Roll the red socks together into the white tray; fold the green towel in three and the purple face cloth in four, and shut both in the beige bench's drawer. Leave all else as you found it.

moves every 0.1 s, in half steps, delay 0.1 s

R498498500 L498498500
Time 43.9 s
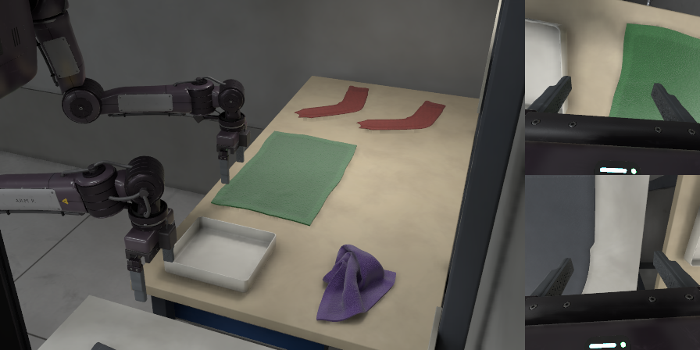C530 R445681475500600500529500596110e356639487 L477695602500600500529500596110e386640594

L498496498500500498500
L498492494504500494500
R496500498 L499486482505500486500
L498478468507500478500
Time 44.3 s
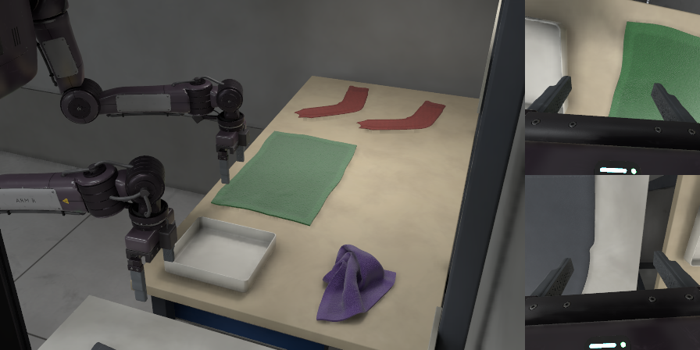C530 R445681475500600500529500596110e356639487 L477694601503600502529498596110e385640594

L496468448505500470500
L488458424500502464500
L477450403494502462500
L465444392486504465500
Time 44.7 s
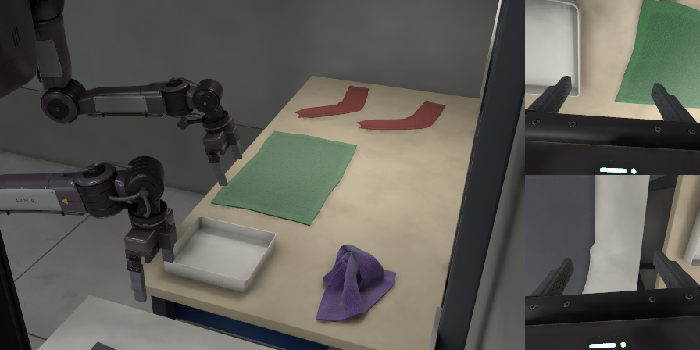C530 R445681475500600500529500596110e356639487 L476687587527596503528489595110e373641598

L457442392481504469500e437494517
L453444400477504475500e445492517
L458454422479504483500e458492510
L472468451486502491500e474494499
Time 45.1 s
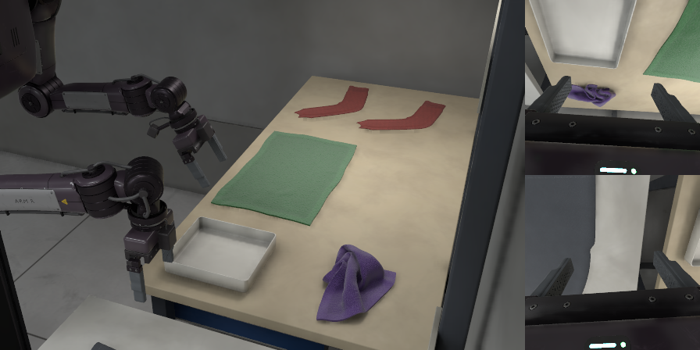C530 R445681475500600500529500596110e356639487 L467674565547588489529496596110e359640603

L487484477492502494500
hold
L498500500500500500500
R498498500
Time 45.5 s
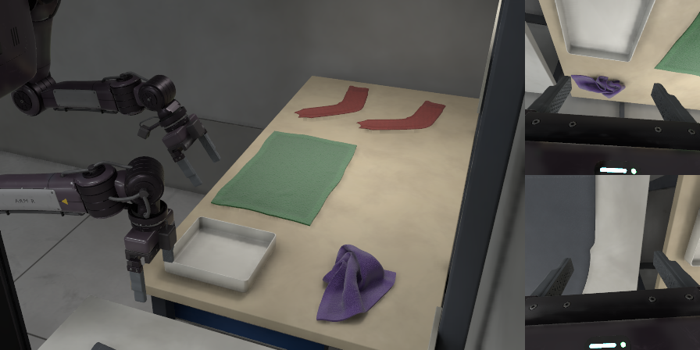C530 R445681475500600500529500596110e357639487 L464671560550585484530500595110e354639603

hold
R498504500e504506500 L498504502e504508498
R498516500e504518500 L498516500e504520498
R498532500e502532500 L498532500e504534498
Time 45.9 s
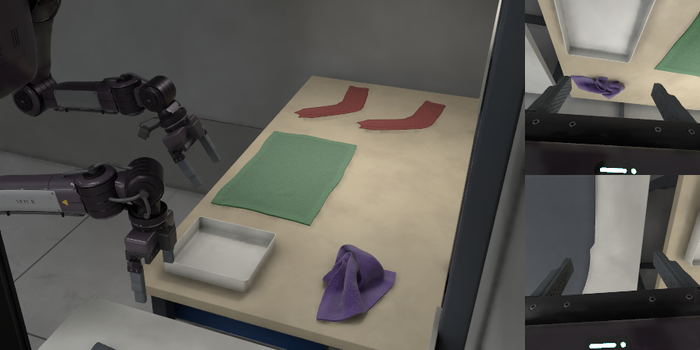C530 R445682475500600500529500596110e357639487 L464672560550585485530500596110e354639603

R498546500e502540498 L498546500e502542498
R498552500e500542496 L498552500e502544498
R498544500e502542498 L498546500e502542498
R498540500e502540500 L498540500e504542498
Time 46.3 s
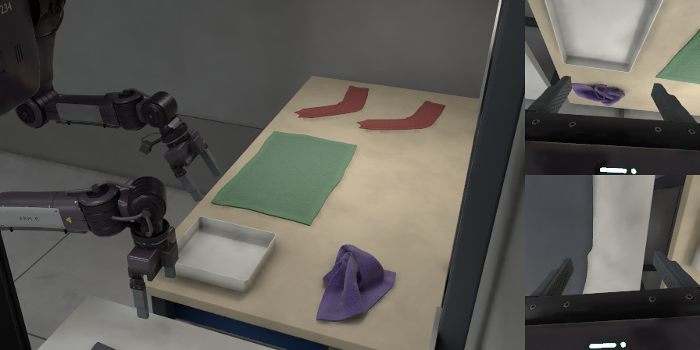C530 R445693475500600500529500596110e356647486 L465683560550585485530500596110e354647603

R498534500e504540500 L498534500e504542498
R498524500e504538502 L498522500e506540498
R498508500
hold
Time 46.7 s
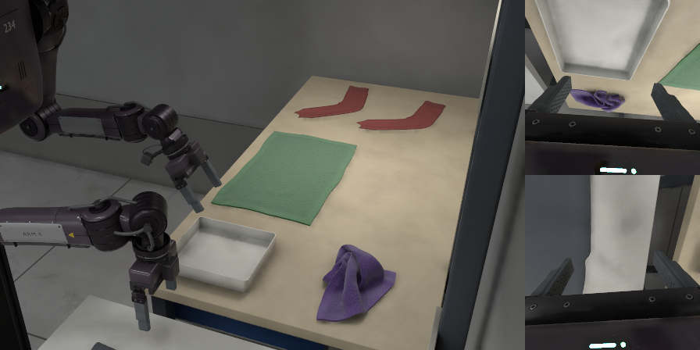C530 R445699475500600500529500596110e356656486 L465690560550585485530500596110e354656603

hold
L496502500
hold
E496504
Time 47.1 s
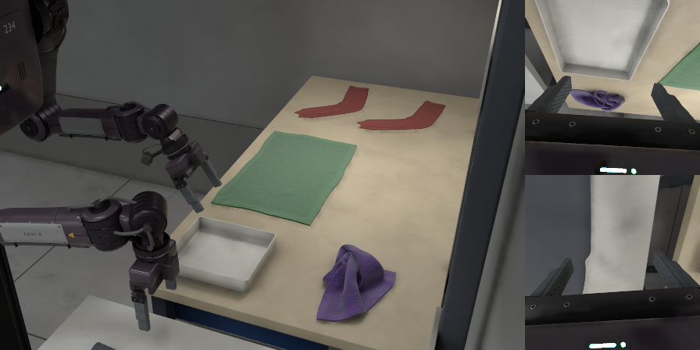C530 R445699475500600500529500596110e357657487 L464689560550585485530500596110e354657603

E479522
E457546
L498498500 E442562
E448556
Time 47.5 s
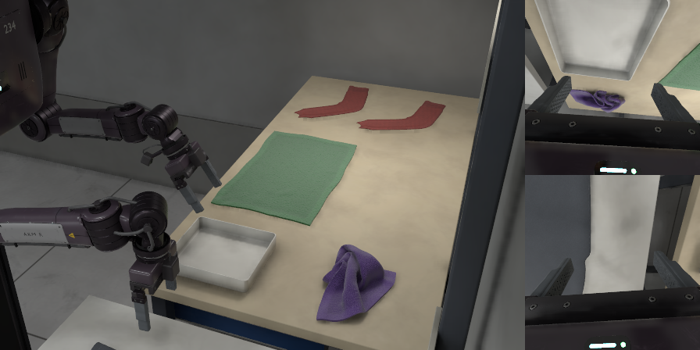C530 R445699475500600500529500596110e357657487 L464689560550585485530500596110e354657603

hold
hold
hold
hold
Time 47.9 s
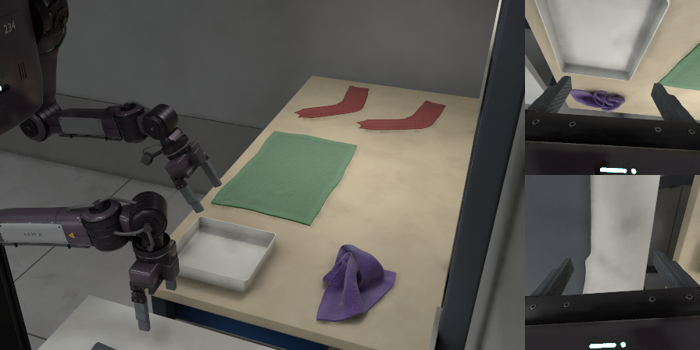C530 R445699475500600500529500596110e357657487 L464689560550585485530500596110e354657603

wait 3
B500501500
B501506500
B501513499
B502521499
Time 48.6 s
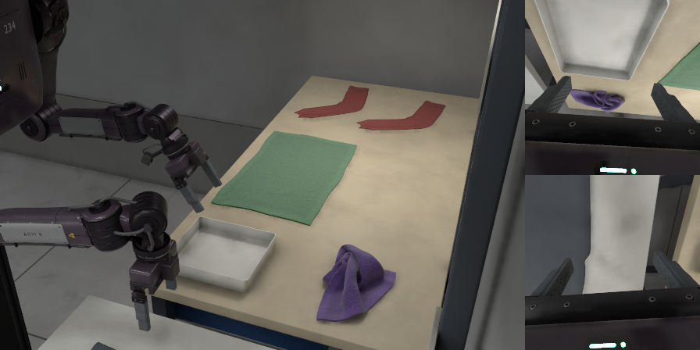C530 R445699476500600500529500596110e357657487 L465689561550585485530500596110e355657604

B502528499
B503535499
B504540499
B504545498
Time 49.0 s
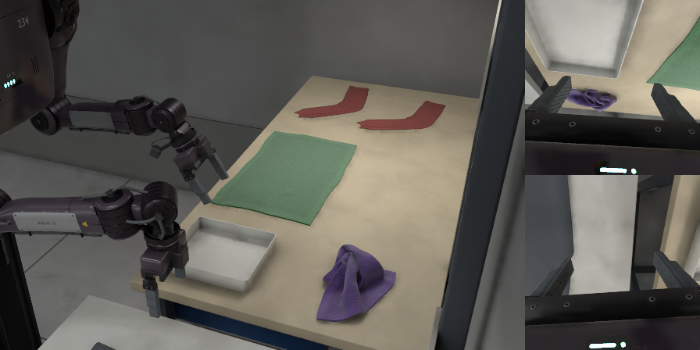C530 R449699486500600500530500595110e361657498 L469689571550585485530500595110e359657615

B504550498
B505554498
B506558498
B505560498
